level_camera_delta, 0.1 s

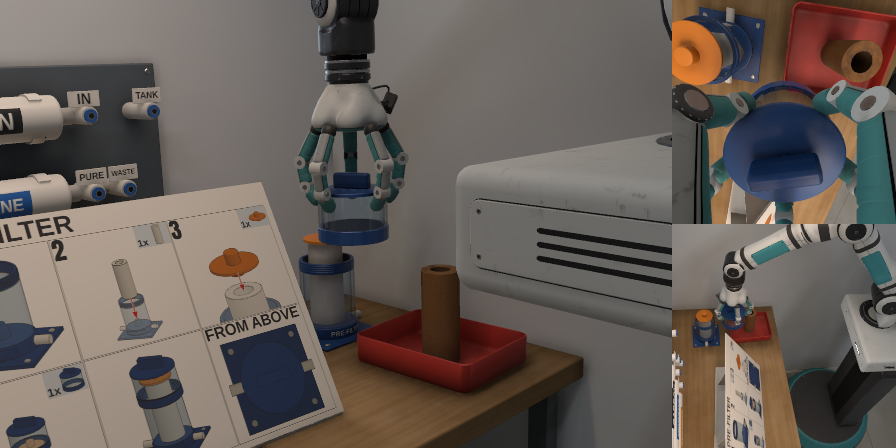R 16 168 1020, 0 100 0, -1 0 -100, 86, tips 0 -50 146, 49 -16 146, 30 42 146, -30 42 146, -48 -15 146. Camera 403, -1 20 98, 100 4 0

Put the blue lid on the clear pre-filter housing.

R485478544500489500485t500525493i465513487m478469487r522470487l535511487
